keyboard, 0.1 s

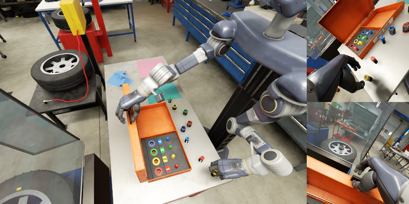R -113 510 323, -16 95 -26, -95 -22 -21, 25, tips 15 26 125, 24 66 125, 6 66 125, -10 40 66, -21 39 60. L 306 714 170, -1 100 0, 100 1 -9, 40, tips 15 -19 124, 24 -74 125, 6 -74 125, -10 -40 66, -21 -39 59. Base. Camera 817, -1 77 63, 100 1 0

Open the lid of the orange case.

R> a3 r1 x1 L> x1
